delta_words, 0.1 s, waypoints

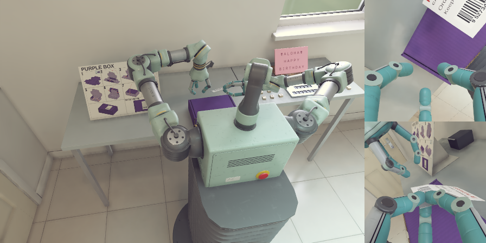R 218 743 964, -98 18 12, 22 83 51, 0, tips 0 -7 145, 6 3 146, -7 4 146. L 72 735 945, 0 99 12, 95 3 -30, 40, tips 0 28 147, 24 -14 147, -24 -14 147. Base. Camera 1724, -1 72 70, 100 2 0

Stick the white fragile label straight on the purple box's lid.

R left 11 down 6 near 18 tipnear 2 ccw 2t500506497i490496494m511493493 L right 50 down 3 away 49 tipnear 2 cw 1 close 1t500500500i500500500m500500501 B500500500
